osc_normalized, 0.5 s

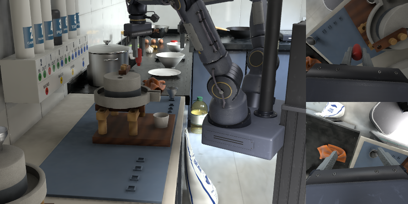R 455 -234 240, 0 0 -100, -77 64 0, 110. L 438 194 280, 0 -1 -100, 19 98 -1, 25. Base. Camera -461 1444 565, 53 -79 -30, -83 -55 0

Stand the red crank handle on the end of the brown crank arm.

[0.001, 0.002, 0.000, 0.000, 0.000, 0.000, -1.00, 0.048, 0.410, 0.212, 0.002, 0.003, 0.190, 1.00, 0.000, 0.000, 0.000]
